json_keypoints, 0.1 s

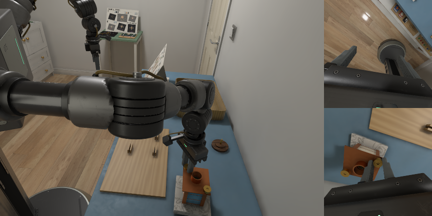R 604 -371 124, 0 0 -100, -4 100 0, 24. L 413 365 232, 0 0 -100, 0 -100 0, 110. Base. Camera 307 -737 667, 36 74 -56, 92 -40 7
{"right": {"points": [603.0, -370.3, 244.2, 604.4, -392.5, 124.3, 602.7, -348.9, 124.1]}, "left": {"points": [413.0, 364.8, 352.3, 412.9, 299.6, 232.3, 412.9, 429.6, 232.2]}, "base": [0.0, 0.0, 0.000]}

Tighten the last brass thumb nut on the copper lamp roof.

{"right": {"points": [602.4, -371.3, 244.0, 595.7, -387.3, 123.9, 609.8, -354.4, 124.1]}, "left": {"points": [412.8, 364.5, 352.1, 412.7, 299.4, 232.2, 412.8, 429.4, 232.1]}, "base": [0.1, 0.0, 0.000]}
